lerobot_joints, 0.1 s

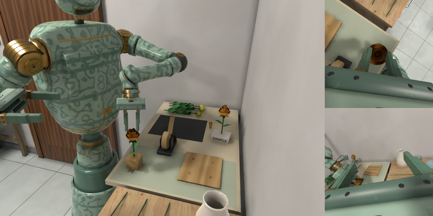R joints -22 34 54 137 -88 70 -55, 345 -343 399, 77 64 -7, 64 -77 -5, 110. L joints 79 18 -94 122 -155 90 29, 352 -48 193, 27 -34 -90, -78 -62 0, 32. Torso joints 391. Base. Camera 879 -581 626, -52 74 -42, 82 58 -1
{"right_j1.pos": -21.7, "right_j2.pos": 33.7, "right_j3.pos": 53.6, "right_j4.pos": 136.7, "right_j5.pos": -87.9, "right_j6.pos": 69.7, "right_j7.pos": -54.5, "right_grip.pos": 100, "left_j1.pos": 78.7, "left_j2.pos": 17.6, "left_j3.pos": -93.8, "left_j4.pos": 122.0, "left_j5.pos": -155.0, "left_j6.pos": 90.1, "left_j7.pos": 29.1, "left_grip.pos": 29, "t1.pos": 390.8, "forward.pos": 0.0, "left.pos": 0.0, "turn_left.pos": 0.0}

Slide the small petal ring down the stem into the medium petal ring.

{"right_j1.pos": -21.7, "right_j2.pos": 33.7, "right_j3.pos": 53.6, "right_j4.pos": 136.7, "right_j5.pos": -87.9, "right_j6.pos": 69.7, "right_j7.pos": -54.5, "right_grip.pos": 100, "left_j1.pos": 78.7, "left_j2.pos": 17.7, "left_j3.pos": -93.8, "left_j4.pos": 122.1, "left_j5.pos": -155.0, "left_j6.pos": 90.1, "left_j7.pos": 29.1, "left_grip.pos": 39, "t1.pos": 390.9, "forward.pos": 0.0, "left.pos": 0.1, "turn_left.pos": 0.0}
